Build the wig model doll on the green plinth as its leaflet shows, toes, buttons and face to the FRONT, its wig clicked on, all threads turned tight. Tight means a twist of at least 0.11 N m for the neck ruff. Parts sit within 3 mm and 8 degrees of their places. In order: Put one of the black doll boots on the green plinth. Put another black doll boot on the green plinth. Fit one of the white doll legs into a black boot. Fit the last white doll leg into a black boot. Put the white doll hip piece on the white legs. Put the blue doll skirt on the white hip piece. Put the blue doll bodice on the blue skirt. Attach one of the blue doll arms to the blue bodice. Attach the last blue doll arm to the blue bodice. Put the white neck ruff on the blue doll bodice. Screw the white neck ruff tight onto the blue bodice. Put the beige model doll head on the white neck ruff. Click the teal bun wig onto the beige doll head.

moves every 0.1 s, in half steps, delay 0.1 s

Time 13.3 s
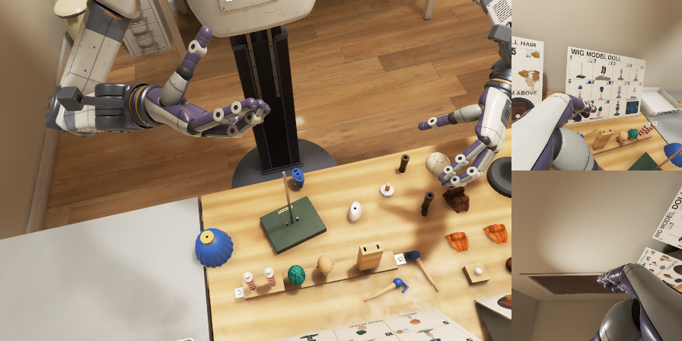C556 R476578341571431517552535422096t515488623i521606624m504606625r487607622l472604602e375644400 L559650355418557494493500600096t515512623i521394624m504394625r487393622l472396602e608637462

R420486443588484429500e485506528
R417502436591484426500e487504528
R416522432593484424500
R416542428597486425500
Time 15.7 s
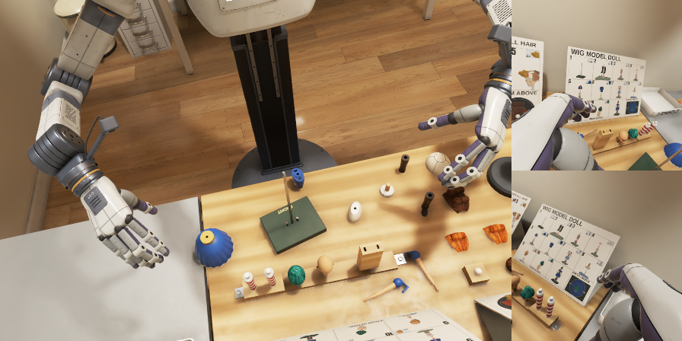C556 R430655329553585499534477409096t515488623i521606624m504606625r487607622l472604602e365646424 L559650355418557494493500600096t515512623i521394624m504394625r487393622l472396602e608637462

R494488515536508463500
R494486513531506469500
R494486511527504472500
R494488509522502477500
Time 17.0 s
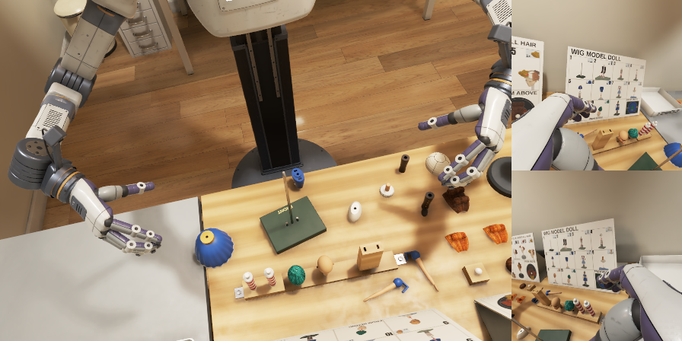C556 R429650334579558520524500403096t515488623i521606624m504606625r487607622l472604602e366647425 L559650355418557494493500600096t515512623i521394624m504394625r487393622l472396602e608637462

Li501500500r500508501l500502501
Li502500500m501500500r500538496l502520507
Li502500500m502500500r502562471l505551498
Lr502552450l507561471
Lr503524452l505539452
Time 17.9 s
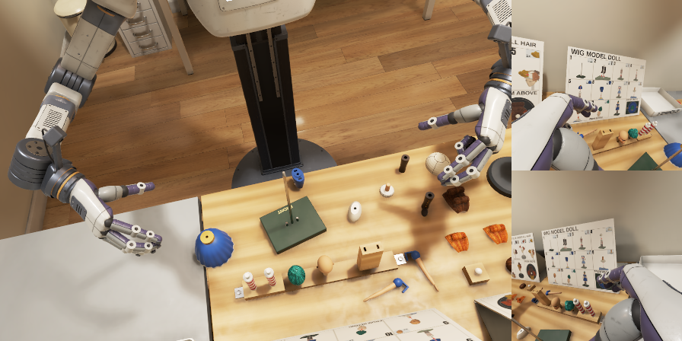C556 R429650334579558520524500403096t515488623i521606624m504606625r487607622l472604602e366647425 L559650355418557494493500600096t515512623i523394624m506394625r490460567l479462562e608637462

L509526518500506498500t500488501
L517546531500510498500t500487501i501512500m500512500
L523564544500512498500t500488500i501511500m500512500
L528578553500514498500t500488500i500512500m500512500
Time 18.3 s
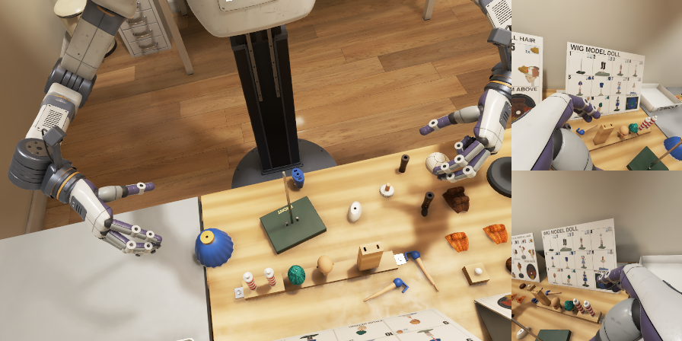C556 R429650334579558520524500403096t515488623i521606624m504606625r487607622l472604602e366647425 L561656359419558498497500600075t515498625i524411625m506407625r490460566l478461560e606639467

L529584559501516496500t500489500i500512500m500512500
L529584557501518496500t500489500i500511500m500512500
L529584557501518496500t500490500i500505500m500511500
L529584557500516498500t500492500i500504500m500505500
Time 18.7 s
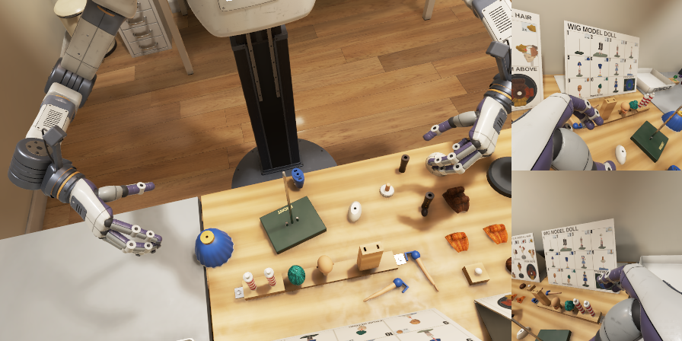C556 R429650334579558520524500403096t515488623i521606624m504606625r487607622l472604602e366647425 L566672370420560506508500600044t515484625i524426626m506424625r490460566l478461560e602642473

L529584559501516496500t500497500m500503500
L521584556501516496500t500501500
L510580548501514496500t500495499i499504499m500504499r500500499l501500499
L495570534500510498500t500498500i500501500m501500500r500500499l501500500
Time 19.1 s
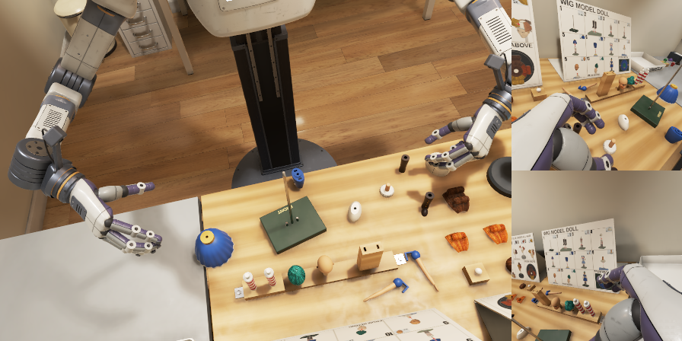C556 R429650334579558520524500403096t515488623i521606624m504606625r487607622l472604602e366647425 L571688381422561514518500598036t515480625i524429625m506428625r490460566l478461560e599645476

L485554520t500499500i500499500r499500500
L482532509r500500501
hold
L498504502
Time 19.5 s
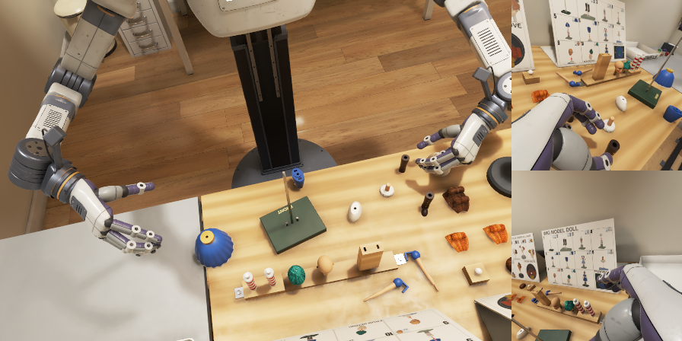C556 R429650334579558520524500403096t515488623i521606624m504606625r487607622l472604602e366647425 L569697385423562517521500598034t515478624i524429625m507428625r490460566l479461560e596648477

hold
hold
L489512502
L479524505500502500500
L473530506
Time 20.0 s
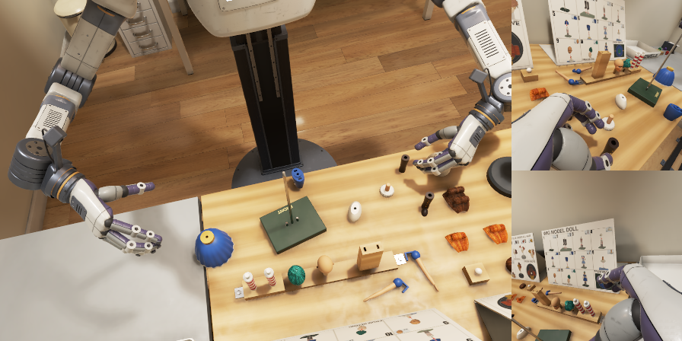C556 R429650334579558520524500403096t515488623i521606624m504606625r487607622l472604602e366647425 L567699386423562517522500598035t515478624i524428625m507428625r490460566l479461560e595649477

L477528504
L479524505
L483522505
L489512502
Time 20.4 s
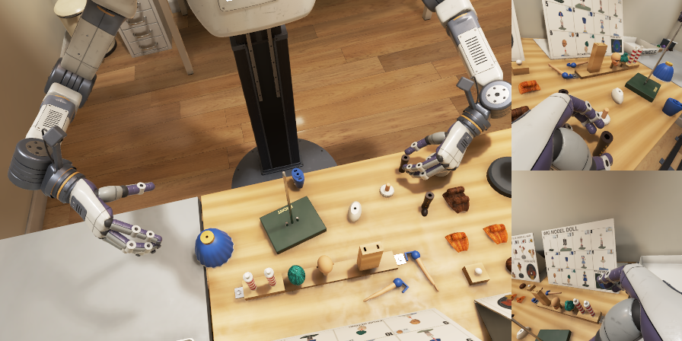C556 R429650334579558520524500403096t515488623i521606624m504606625r487607622l472604602e366647425 L563704387423562517522500598035t515478624i524428625m507428625r490460566l479461560e592651477

hold
hold
L500500500t500495500i500505500m500505500
hold
Lt500495500i500505500m500505500
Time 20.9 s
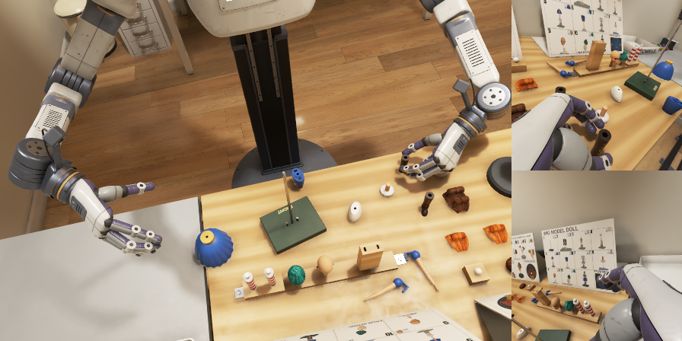C556 R429650334579558520524500403096t515488623i521606624m504606625r487607622l472604602e366647425 L562705387423562517522500598030t515475624i524431625m507431625r490460566l479461560e592651477

Lt500496500i500505500m500505500
Lt500496500i500505500m500505500
Lt500496500i500505500m500505500
Lt500496500i500505500m500505500
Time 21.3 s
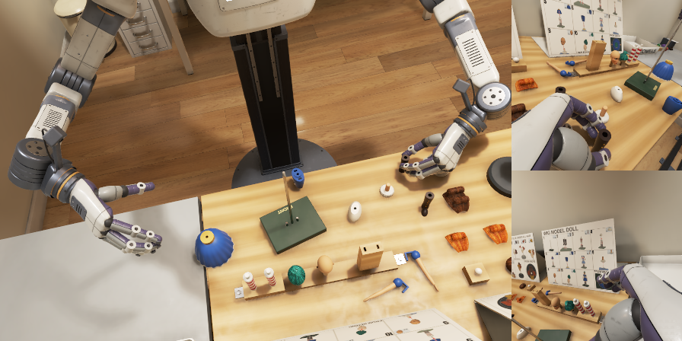C556 R429650334579558520524500403096t515488623i521606624m504606625r487607622l472604602e366647425 L562705387423562517522500598018t515470624i524437625m507437625r490460566l479461560e592651477

Lt500496500i500505500m500505500
Lt500501500i500501500
Lt500495499i499502499m499502499r500500499
Lt501490497i499504498m499503498r500500497l500500498
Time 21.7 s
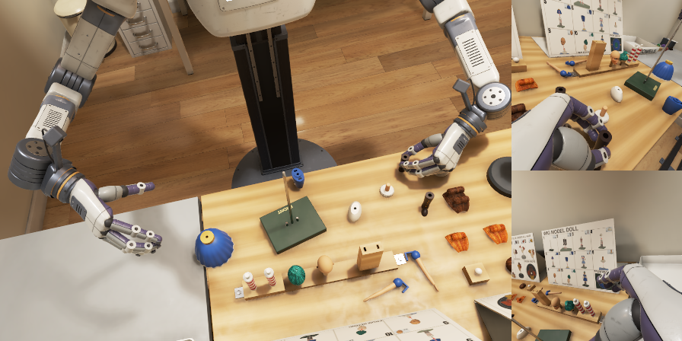C556 R429650334579558520524500403096t515488623i521606624m504606625r487607622l472604602e366647425 L562705387423562517522500598015t515470625i524440626m507441626r490460566l479461560e592651477

Lt501486496i499505498m499504497
L500498500r500500497l501500497
L500486500i499506499m500506498r500500497
L500474500i499507498r500500497l501500498
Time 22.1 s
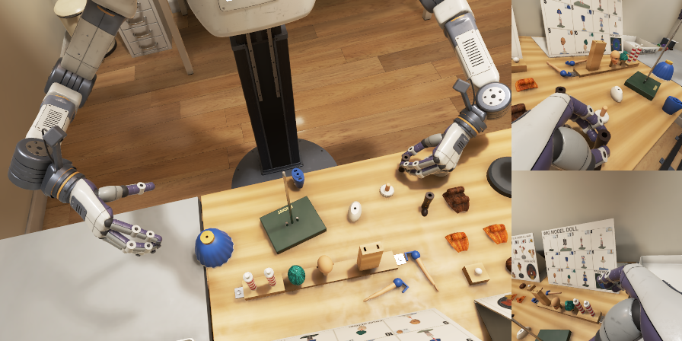C556 R429650334579558520524500403096t515488623i521606624m504606625r487607622l472604602e366647425 L562705387423562517522500598012t515467624i524440625m506441625r490460563l479461557e592651477

L500468500r500500497l500500498
L500472500
L500482500r500500497l500500498
hold
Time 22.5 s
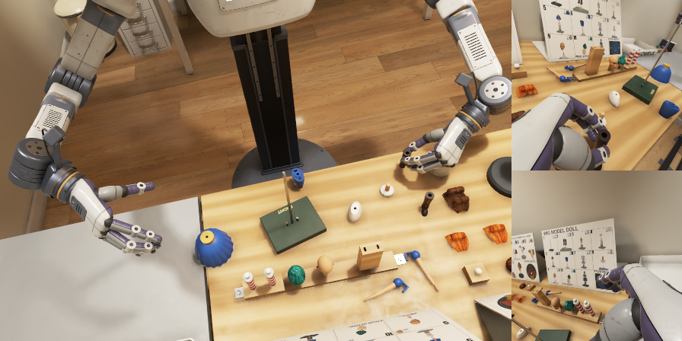C556 R429650334579558520524500403096t515488623i521606624m504606625r487607622l472604602e366647425 L562699387423562517522500598012t515468624i524440625m506441625r490460560l479461554e594649479

L500498500r500499498l500499498
hold
hold
L477498490500492500500t501490497i499505498m500504498r499499499l500499499e499500508
L451494480500482498500
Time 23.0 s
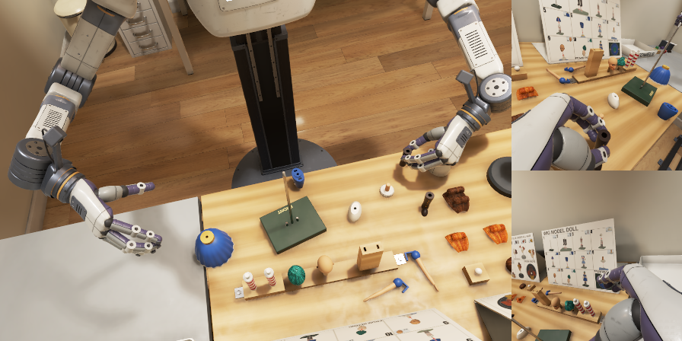C556 R429650334579558520524500403096t515488623i521606624m504606625r487607622l472604602e366647425 L562699386423562517522500598012t515468624i524440625m506441625r491459558l479460552e594649479

L420492469500470498500t500491497r500499499l500499499
L403490462501462496500t500492498i499505499r500499499
L394488457501458496500r500498499
L390486456499456496500t501492498i499504499m500504499e445536513
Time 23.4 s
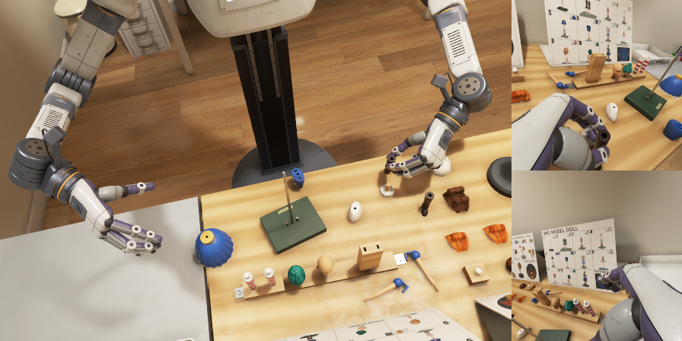C556 R429650334579558520524500403096t515488623i521606624m504606625r487607622l472604602e366647425 L547697380423563502502499600012t515468624i524440625m507441625r490458556l478458551e589651483

L390484456498458498500m500503499e405560513
L392484456498458498500r500500501e354578513
L394486455498458498500e310580508
L392488454499456496500t501492498l500500501e287566502
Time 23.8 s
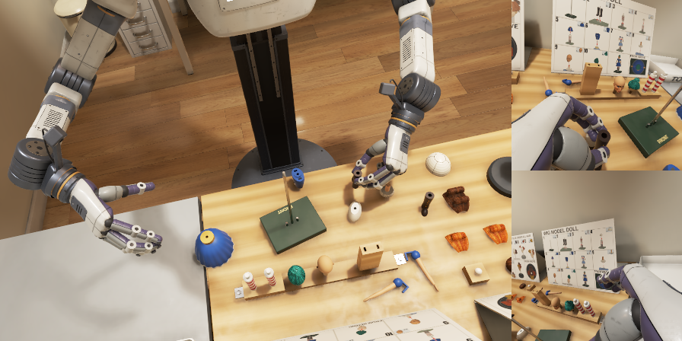C556 R429650334579558520524500403096t515488623i521606624m504606625r487607622l472604602e366647425 L526694370426564481475499597013t515468624i523440626m507441626r490457556l478458551e565664485

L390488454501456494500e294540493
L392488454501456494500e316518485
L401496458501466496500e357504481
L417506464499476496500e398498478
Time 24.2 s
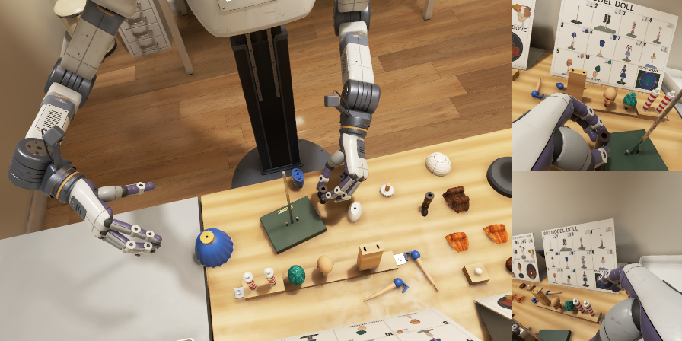C556 R429650334579558520524500403096t515488623i521606624m504606625r487607622l472604602e366647425 L506692361436566461448500586013t515468624i523440626m507441626r490457557l478458552e530670482

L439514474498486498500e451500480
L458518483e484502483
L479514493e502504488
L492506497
